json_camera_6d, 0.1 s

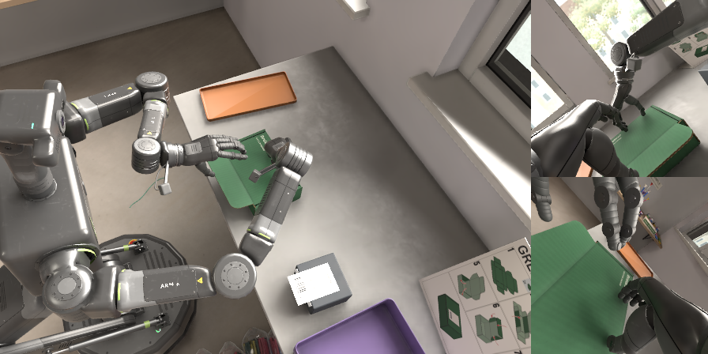R 35 -36 1135, 12 42 90, -41 -80 43, 64, tips 9 8 124, 19 89 125, 4 86 125, -13 88 122, -27 89 109. L -108 -33 1060, 53 29 80, -81 47 36, 96, tips 14 8 122, 21 -105 124, 4 -106 125, -12 -107 121, -28 -105 102. Base. Camera 1817, 1 -50 -87
{"right": {"position": [0.035, -0.036, 1.135], "rotation": [-0.902, 0.424, -0.080, -0.415, -0.802, 0.429], "gripper": 0.064, "thumb": [0.009, 0.008, 0.124], "index": [0.019, 0.089, 0.125], "middle": [0.004, 0.086, 0.125], "ring": [-0.013, 0.088, 0.122], "little": [-0.027, 0.089, 0.109]}, "left": {"position": [-0.108, -0.033, 1.060], "rotation": [0.268, 0.837, -0.477, -0.806, 0.466, 0.365], "gripper": 0.096, "thumb": [0.014, 0.008, 0.122], "index": [0.021, -0.105, 0.124], "middle": [0.004, -0.106, 0.125], "ring": [-0.012, -0.107, 0.121], "little": [-0.028, -0.105, 0.102]}, "base": [0.000, 0.000, 0.000]}

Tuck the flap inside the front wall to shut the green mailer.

{"right": {"position": [0.034, -0.029, 1.142], "rotation": [-0.903, 0.420, -0.091, -0.415, -0.799, 0.435], "gripper": 0.064, "thumb": [0.015, 0.008, 0.124], "index": [0.021, 0.086, 0.125], "middle": [0.004, 0.086, 0.125], "ring": [-0.013, 0.088, 0.122], "little": [-0.027, 0.090, 0.109]}, "left": {"position": [-0.098, -0.043, 1.053], "rotation": [0.267, 0.838, -0.475, -0.809, 0.463, 0.362], "gripper": 0.096, "thumb": [0.015, 0.011, 0.123], "index": [0.021, -0.105, 0.125], "middle": [0.004, -0.106, 0.125], "ring": [-0.012, -0.107, 0.121], "little": [-0.028, -0.105, 0.102]}, "base": [0.000, 0.000, 0.000]}
